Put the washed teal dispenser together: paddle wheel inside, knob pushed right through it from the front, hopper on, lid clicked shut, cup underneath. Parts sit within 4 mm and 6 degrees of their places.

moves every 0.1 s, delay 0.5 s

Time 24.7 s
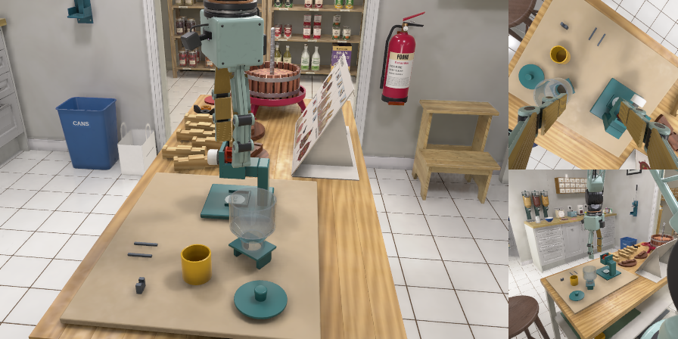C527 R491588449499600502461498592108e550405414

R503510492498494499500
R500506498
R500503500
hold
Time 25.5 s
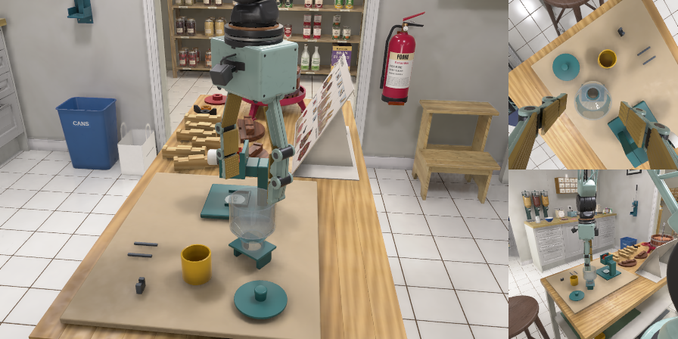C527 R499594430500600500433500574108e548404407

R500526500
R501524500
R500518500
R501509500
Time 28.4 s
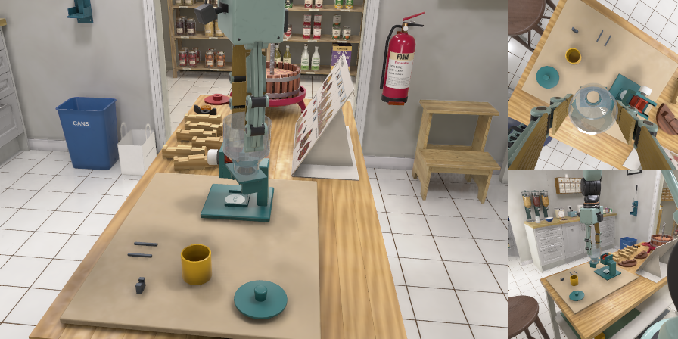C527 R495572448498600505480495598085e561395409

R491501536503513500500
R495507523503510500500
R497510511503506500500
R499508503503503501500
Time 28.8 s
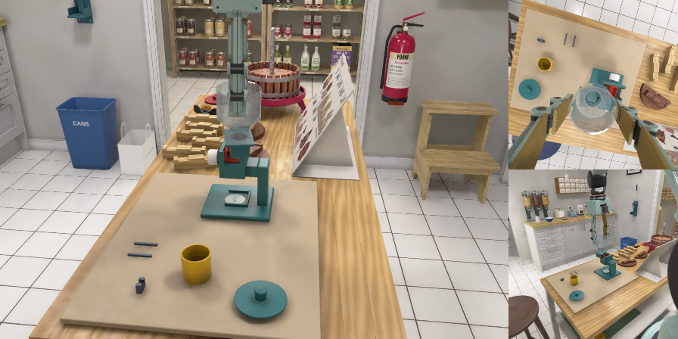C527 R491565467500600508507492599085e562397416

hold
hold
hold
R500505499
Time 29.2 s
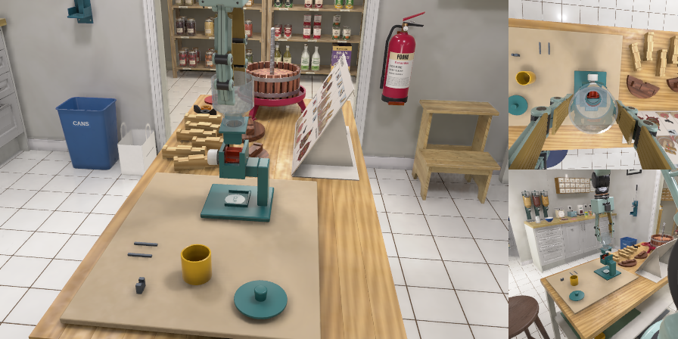C527 R489567478502599510522490597085e559402421

R501509499
R500510497
R499507495
R499505497499500500500
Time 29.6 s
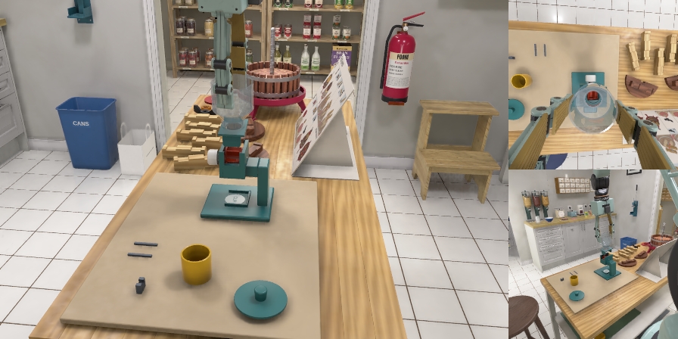C527 R488567478501599512524488596085e559402421

R500506502497500500500
R502509507493500501500
R502511510490500501500
R501511509492500501500
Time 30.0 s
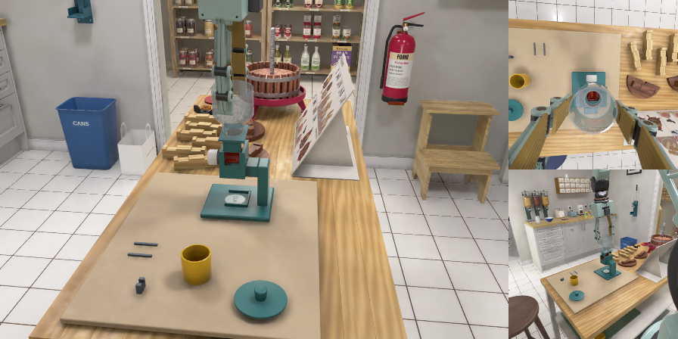C527 R488571477501599512523488596085e557403421

R500509505496500501500
R500506501499500501500
R500503501
hold
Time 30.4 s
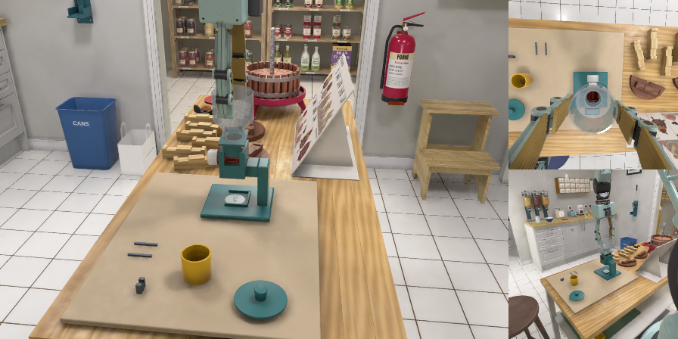C527 R489574479501600504523496597085e556407427

hold
R500500500500500500516
hold
hold
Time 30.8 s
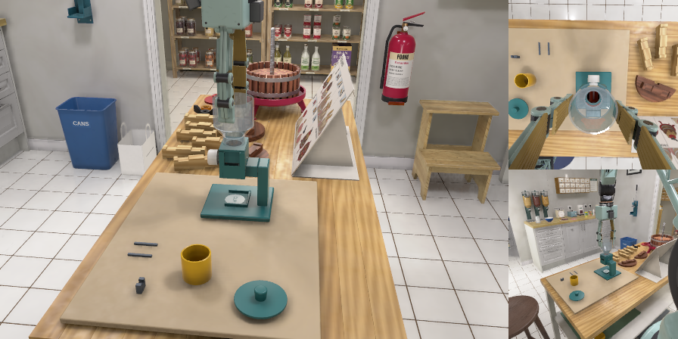C527 R489577481500600500523500597085e556410430

hold
hold
hold
hold
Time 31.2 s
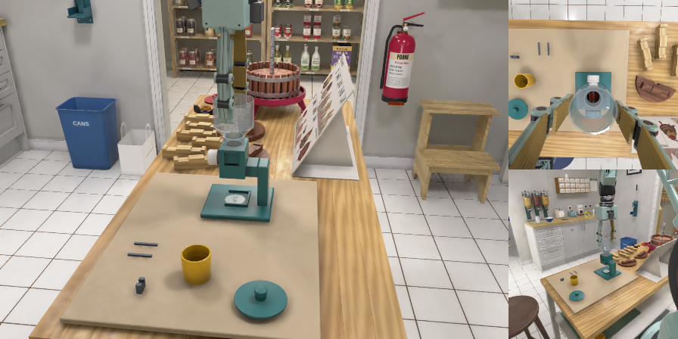C527 R489577481500600500523500597086e556410431

R500494500
R500486500
R500474500
R501468499
R502470493
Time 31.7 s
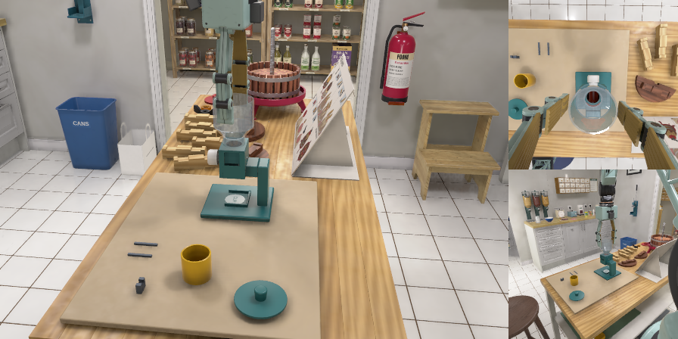C527 R489577481500600500523500597101e556410431

R503478484
R505490468
R507498455500500499460
R508505447500500499460
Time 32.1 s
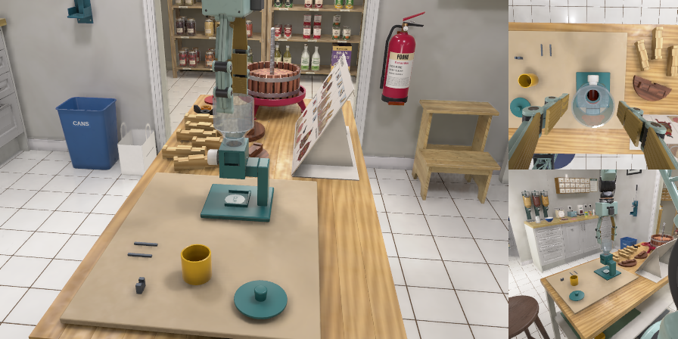C527 R489568481500600500523500597101e560405428

R508509446499500500460
R509513446499500500460
R509514446499500499460
R509517446498500499467
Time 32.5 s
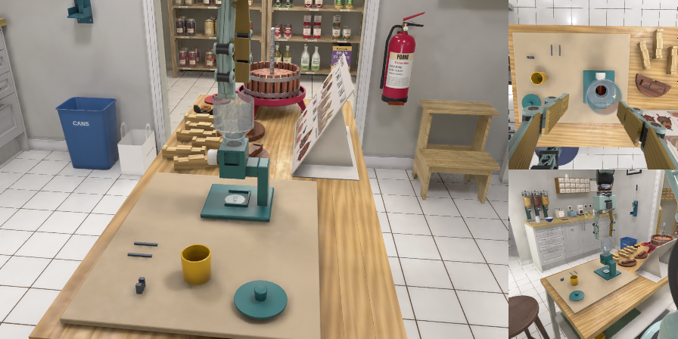C527 R491562468500600501523499597101e563398419

R509519447
R509521449
R508525450
R508530453
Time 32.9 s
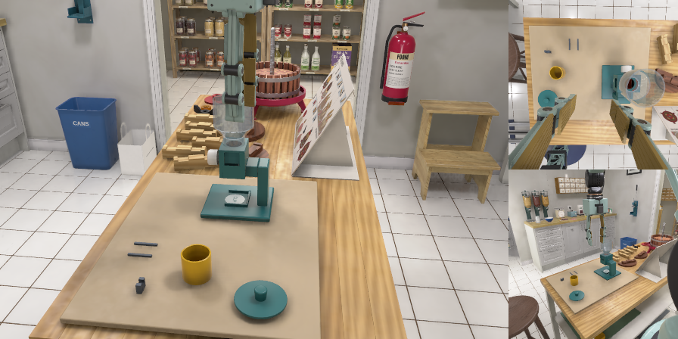C527 R495567446500600502523498597057e563393408

R508534456
R507540460
R505544466
R504548473
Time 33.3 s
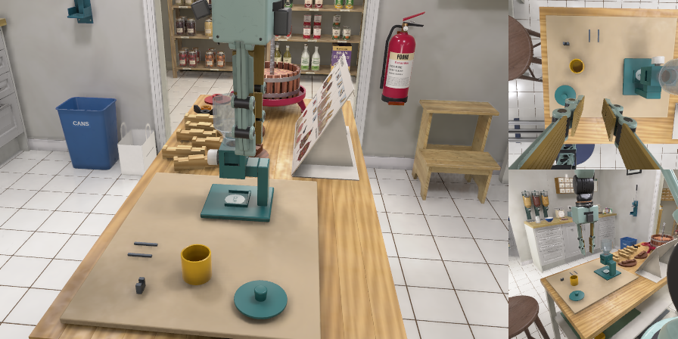C527 R499576424500600501523499597039e558393398

R504551478
R502551485
R502546491
R501534496
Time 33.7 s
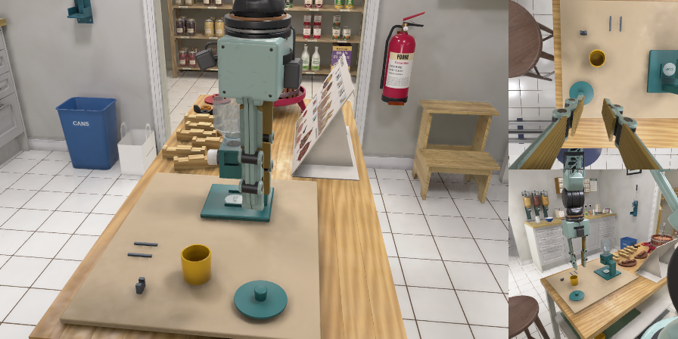C527 R502592407500600501524499597039e547400392

R501521499
R500509500
hold
hold
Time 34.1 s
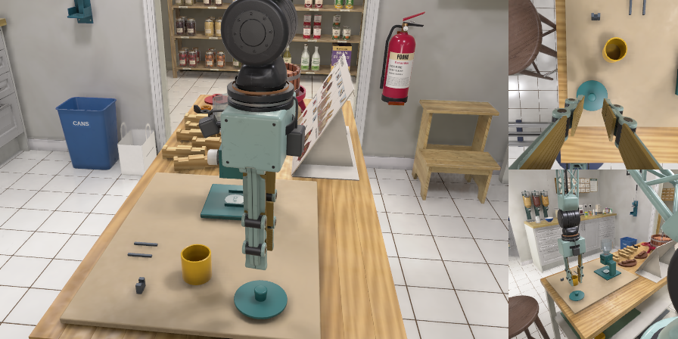C527 R503613400501600500523499597039e532415391

R500500500
R500501500
R500505500
R500510500
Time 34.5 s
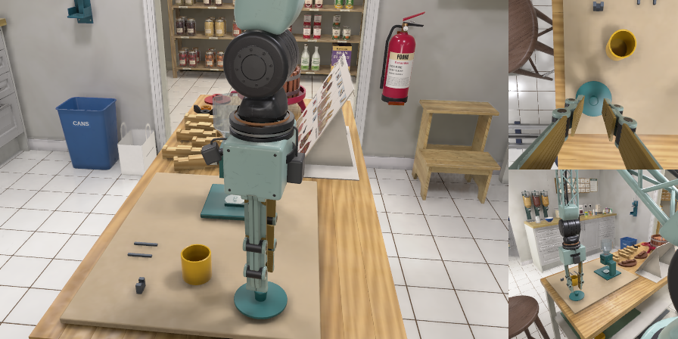C527 R503619400500600500523500597039e528419393

R500516501
R500520501
R501518500
R500513500
R500506500
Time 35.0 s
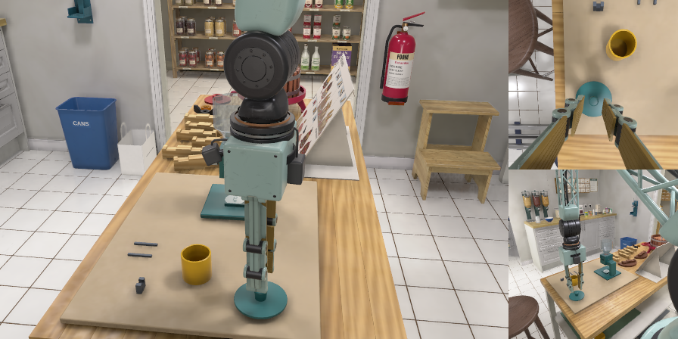C527 R503620400500600500523500597039e527421393

hold
hold
R500499500500500500476
hold
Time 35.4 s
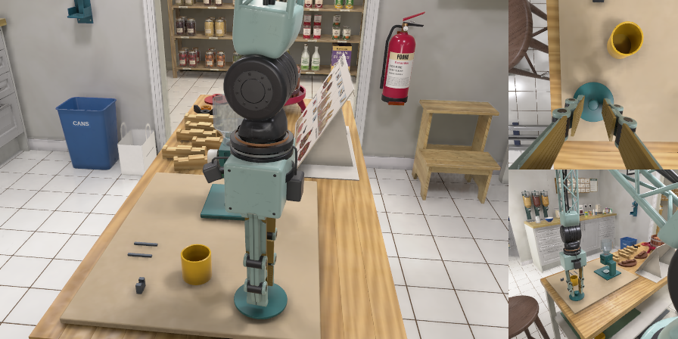C527 R503628400501600500523500597039e523427394

hold
hold
hold
hold
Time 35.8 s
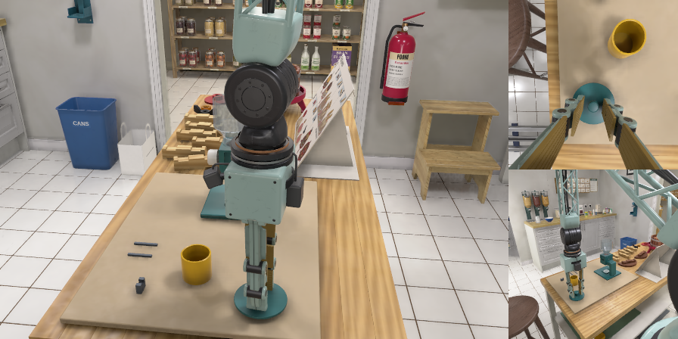C527 R503629400500600500523500597039e522428395

hold
R500500500500500500495
hold
hold
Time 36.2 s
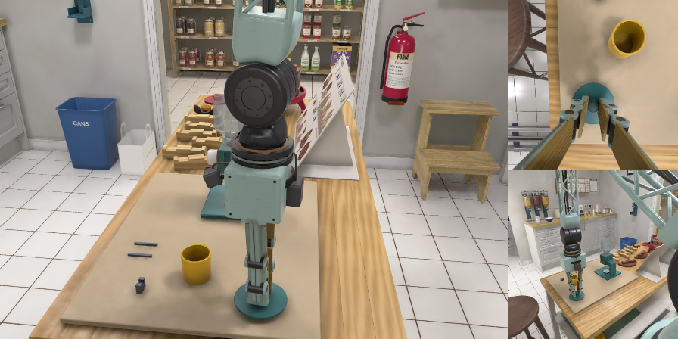C527 R503629400500600500523500597020e522428395

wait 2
R500494500
R500486500
R500472501
R500460502
R500451504
R499448507
R498448510
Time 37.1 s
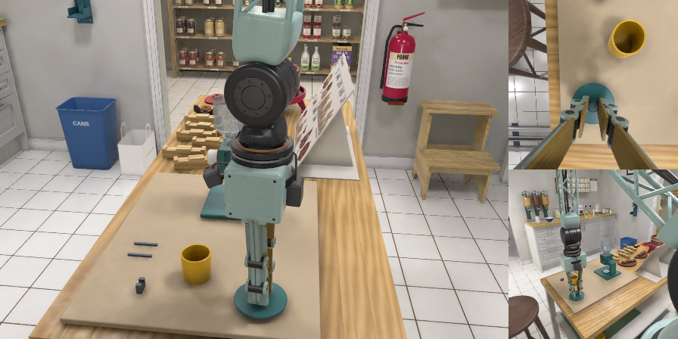C527 R503627400500600500523500597020e524426394

R497448514
R496449518
R496451523
R495454529
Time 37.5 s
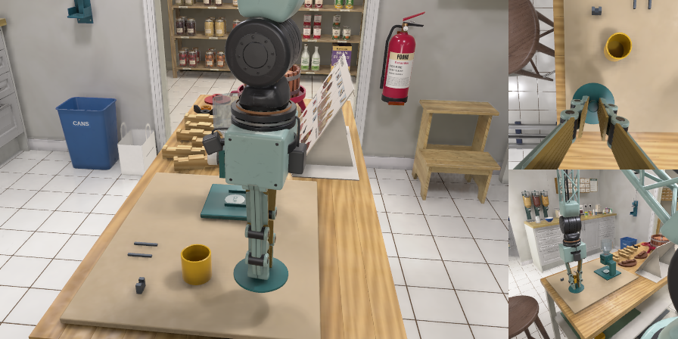C527 R503610401500600500523500597020e537410392

R494458533
R492463539
R492468543
R492474547
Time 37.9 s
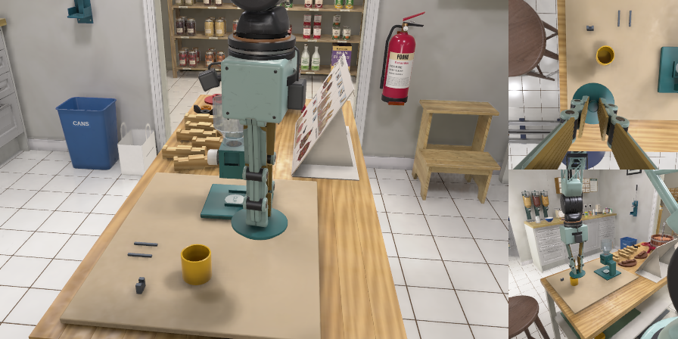C527 R502588407500600500523500597020e552396392

R491479549
R490484551
R490488552
R491490553
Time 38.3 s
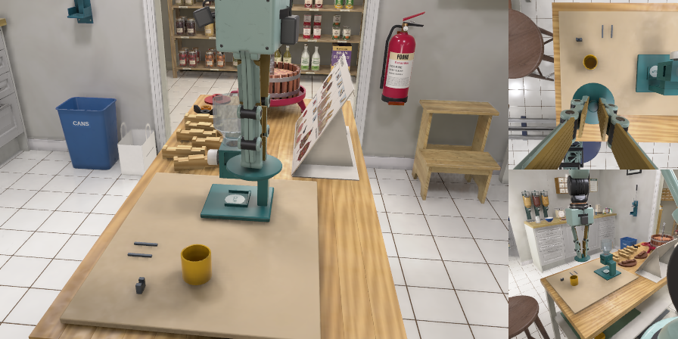C527 R499571422500600499523501597020e562390398

R491491553
R491492554
R491495553
R491500549
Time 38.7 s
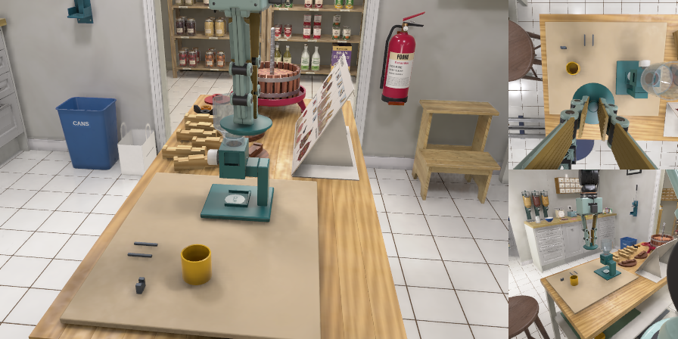C527 R495562442501600498523502597020e565391407

R492503542
R495508528
R497510514
R499507505
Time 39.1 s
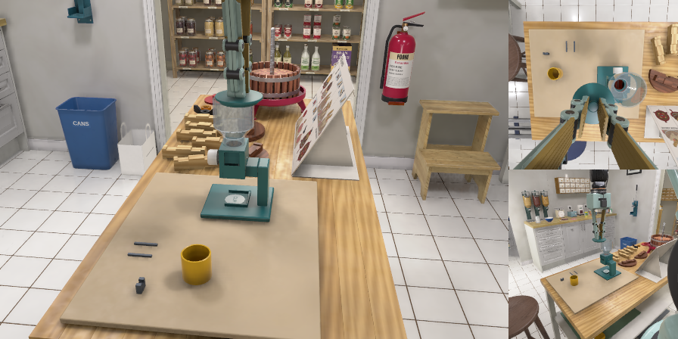C527 R491558465501600498523502597020e564397419

hold
hold
hold
R499504500
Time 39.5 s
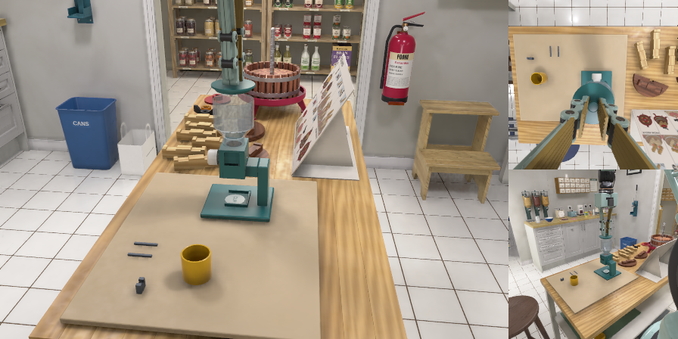C527 R489560480501600498523502597020e562402427

R499508500
R500511500
R500512499
R500513499
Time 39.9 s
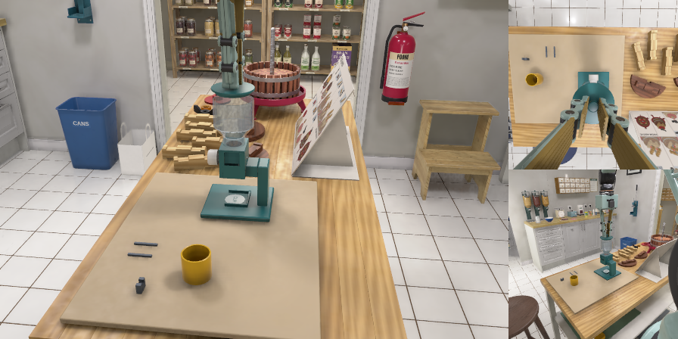C527 R489561481500600500523500597020e562402426

R500514500
R500514500
R500518500
hold
